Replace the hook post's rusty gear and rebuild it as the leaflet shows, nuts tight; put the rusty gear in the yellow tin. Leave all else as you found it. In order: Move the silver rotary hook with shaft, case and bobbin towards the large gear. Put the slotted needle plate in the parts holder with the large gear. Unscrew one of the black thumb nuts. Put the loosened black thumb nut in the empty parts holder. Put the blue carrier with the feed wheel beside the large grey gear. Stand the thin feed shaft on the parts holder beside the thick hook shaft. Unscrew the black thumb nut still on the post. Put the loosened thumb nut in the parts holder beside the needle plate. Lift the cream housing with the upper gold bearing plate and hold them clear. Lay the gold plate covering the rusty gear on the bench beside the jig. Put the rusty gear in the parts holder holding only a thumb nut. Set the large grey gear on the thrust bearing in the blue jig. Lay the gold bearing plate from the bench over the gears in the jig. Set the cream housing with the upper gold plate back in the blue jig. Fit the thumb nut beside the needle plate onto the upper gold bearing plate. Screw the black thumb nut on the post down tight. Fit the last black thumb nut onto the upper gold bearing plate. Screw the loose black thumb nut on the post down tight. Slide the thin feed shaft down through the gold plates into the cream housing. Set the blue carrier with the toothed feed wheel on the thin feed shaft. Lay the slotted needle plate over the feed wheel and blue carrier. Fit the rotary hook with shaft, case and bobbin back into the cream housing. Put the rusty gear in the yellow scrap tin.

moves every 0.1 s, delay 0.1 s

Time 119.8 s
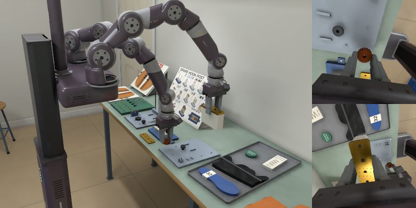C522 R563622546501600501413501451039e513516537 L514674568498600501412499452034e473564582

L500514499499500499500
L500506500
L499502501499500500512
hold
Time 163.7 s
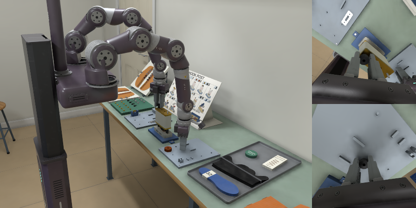C522 R535679567501600501480501402022e515555558 L504645622499600500575501433024e469528616

L499499500500513500500
hold
hold
L498499500500501500518
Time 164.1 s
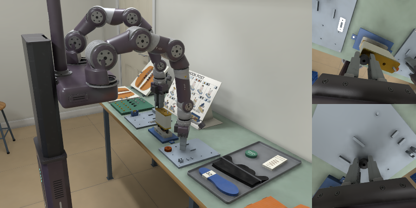C522 R535679567501600501480501402022e516555558 L504645622499600500567501425024e469528616

hold
hold
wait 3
R499497500 L499498500
R499491500 L499492500
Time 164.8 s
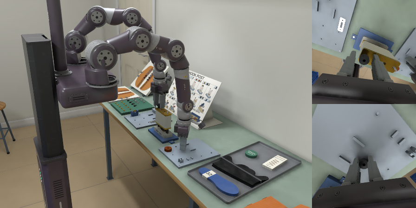C522 R535679567501600501480501402022e516555558 L503645622499600500566501425042e469528616

R498482501500499500500 L499484502500498499500
R496469505499495500500 L498476512500493499500
R492460511499490500500 L496475524500486500496
R488456521500483500500 L496484539500477500500
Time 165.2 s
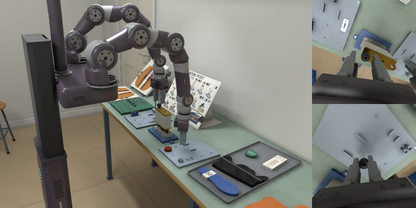C522 R533668569501600500487500401022e513544560 L503636626500600500573500432042e466521619

R484457529500477501500 L495495549500471500492
R482458533500473501500 L495500554500468501500
R482459533500472501500 L495501555500467501497
R481460532500473501500 L495501555501467500500
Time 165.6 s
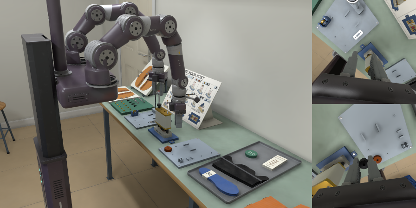C522 R527650582501600500523500403022e505528566 L501635648499600499595501470031e464522632

R480461533500475500500 L494501555501467500500
R479471536500481500500 L494500554501467500500
R479482538500488501500 L495501554501467500500
R484496529500495501500 L496501552501469500500
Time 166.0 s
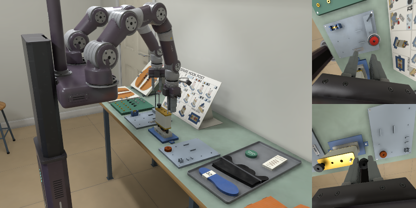C522 R518638596501600500548500412022e495520573 L499636670499600499598501517031e461527645

R490504518 L496502548501472500500
R495504508 L497504534501479500500
L498505520501487500500
L499503508501494500500
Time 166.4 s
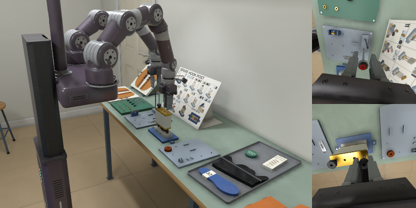C522 R516640602501600500550500413022e493521576 L498638686499600499588501547031e459533654

hold
L499499498501500500500
hold
hold
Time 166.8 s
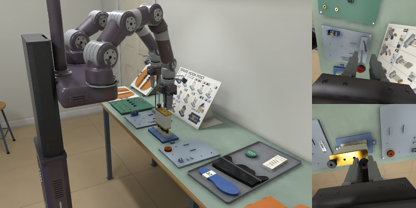C522 R516640602501600500550500413022e493521576 L498638686499600500587501548031e459534654

hold
hold
R499500498 L500499498
R499500497 L500499497
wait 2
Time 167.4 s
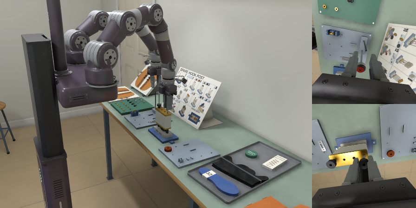C522 R516640601501600500550500413022e493521576 L498638686499600500587501548031e459534654

hold
R500502499 L500504502499500501500
R500504499 L501509504497500502500
R500506499 L502514503497500503500
R500505499 L501515502498500502500
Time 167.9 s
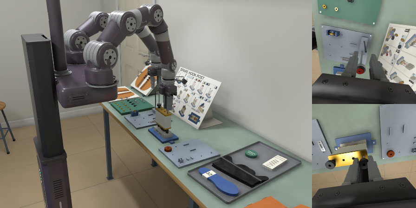C522 R516641601500600500550500413022e493523576 L498641687497600497587504548031e460539655

R500503499 L500514500
L499511499
L498506498
hold
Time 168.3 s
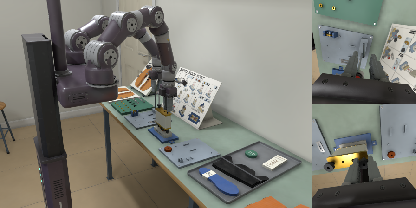C522 R516643601501600500550500413022e494523577 L499647688495600496587506548031e461544656

hold
hold
L500499499500500500469
hold
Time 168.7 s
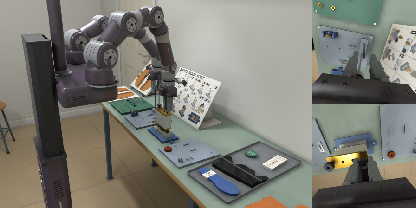C522 R516643601501600500550500413022e494523577 L499647688496600496587506548016e461544656

hold
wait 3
R499502499
R499505499500504500500
R499505499500523500500
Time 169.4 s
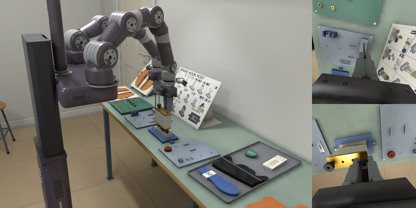C522 R516643601500600500549500413022e494524577 L499647688496600496587506548004e461544656

R500502498501544500500
R500500499500555500500
R500500499500558500500
R500500499500557500500
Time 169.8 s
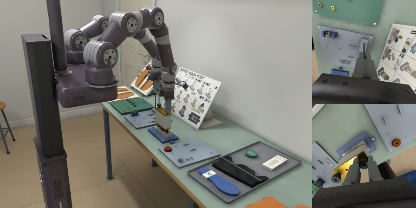C522 R516644601500600500490500401022e494525577 L499647688496600496587506548004e461544656

R500500499500558500500
R500500499500558500500
R500500499500557500500
R500500499500558500500
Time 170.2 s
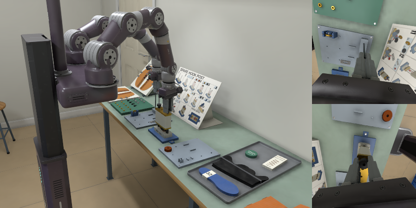C522 R516644601500600501419501442022e494525577 L499647688496600496587506548004e461544656

R500500499500557500500
R500500499500557500500
R500500499500558500500
R500500499500558500500
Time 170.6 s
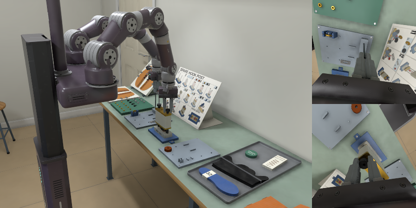C522 R516644601500600501402500521022e494525577 L499647688496600496587506548004e461544656

R500500499500557500500
R500500499500558500500
R500500499500558500500
R500500499500558500500
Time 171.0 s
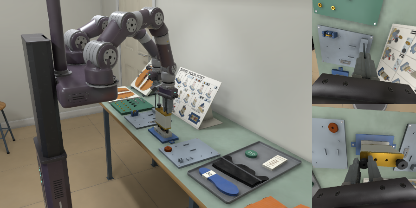C522 R516644601501600501450500586022e494525577 L499647688496600496587506548004e461544656

R500500499500557500500
R500500499500557500500
R500500499500554500500
R500500499500534500500
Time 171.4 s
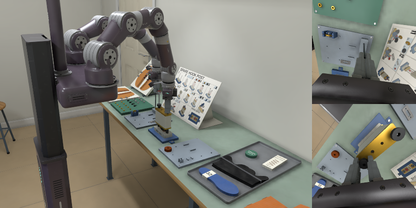C522 R516644601501600501530499595022e494525577 L499647688496600496587506548004e461544656

R500500498500513500500
hold
hold
R500499498500500501513
